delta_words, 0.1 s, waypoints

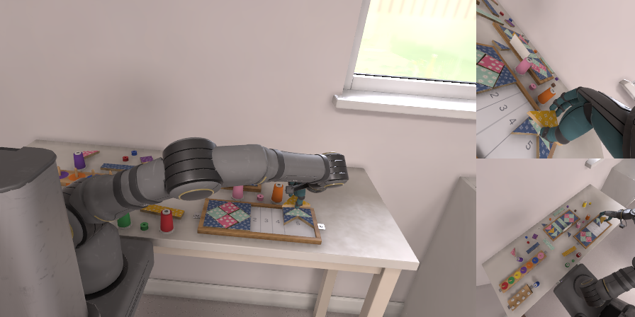R 189 490 732, -2 99 17, -12 -17 98, 31, tips 14 18 105, 20 62 105, 5 61 105. Base. Camera 567, 3 46 89, 100 -7 0

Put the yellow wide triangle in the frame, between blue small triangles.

R right 20 down 38 near 15 tipaway 1 cw 10 close 14t499503499i500499500m500498500 B500501500
